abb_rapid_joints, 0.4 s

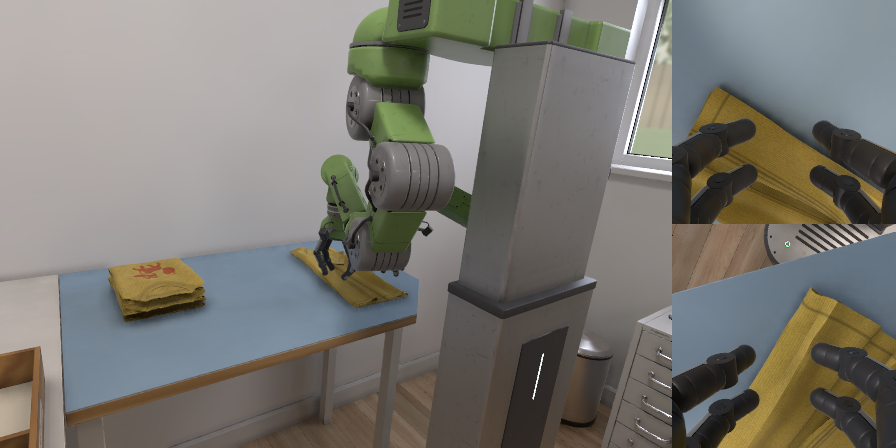R joints -26 -56 77 88 131 138 32, 311 -74 863, 0 5 -100, -53 85 4, 38, tips 18 -27 146, 18 27 147, -18 27 147, -18 -27 147. L joints -19 -55 79 87 128 142 -7, 327 100 875, 0 -6 -100, 88 48 -3, 39, tips 18 27 147, 18 -28 147, -18 -27 147, -18 28 147. Torso joints 698. Base. Camera -511 676 1282, 80 -54 -27, -54 -84 7
T_ROB_R: MoveAbsJ [-25.5,-56.3,77.4,88.2,130.5,137.7,32.1], vmax, fine, tool0;
T_ROB_R: g_MoveTo 37.8;
T_ROB_R: Set_thumb [18.2,-26.9,146.4];
T_ROB_R: Set_index [18.4,27.0,146.7];
T_ROB_R: Set_middle [-18.4,26.9,146.6];
T_ROB_R: Set_ring [-18.4,-26.9,146.7];
T_ROB_L: MoveAbsJ [-18.7,-55.4,79.2,87.4,127.8,142.1,-6.8], vmax, fine, tool0;
T_ROB_L: g_MoveTo 38.7;
T_ROB_L: Set_thumb [18.2,27.1,146.7];
T_ROB_L: Set_index [18.4,-27.7,146.6];
T_ROB_L: Set_middle [-18.4,-27.1,146.7];
T_ROB_L: Set_ring [-18.4,27.7,146.7];
Set_torso [698.1];
Set_base [0.0,0.0,0.0];

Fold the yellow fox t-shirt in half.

T_ROB_R: MoveAbsJ [-27.5,-58.6,77.2,90.6,131.5,137.4,17.0], vmax, fine, tool0;
T_ROB_R: g_MoveTo 38.1;
T_ROB_R: Set_thumb [18.2,-27.5,146.3];
T_ROB_R: Set_index [18.4,27.1,146.6];
T_ROB_R: Set_ring [-18.4,-26.8,146.7];
T_ROB_L: MoveAbsJ [-21.7,-59.1,78.3,91.1,130.4,139.3,-9.9], vmax, fine, tool0;
T_ROB_L: Set_thumb [18.2,27.0,146.7];
T_ROB_L: Set_index [18.4,-27.4,146.5];
T_ROB_L: Set_middle [-18.4,-26.9,146.7];
T_ROB_L: Set_ring [-18.4,28.2,146.6];
Set_torso [694.6];
Set_base [0.0,-0.1,0.0];
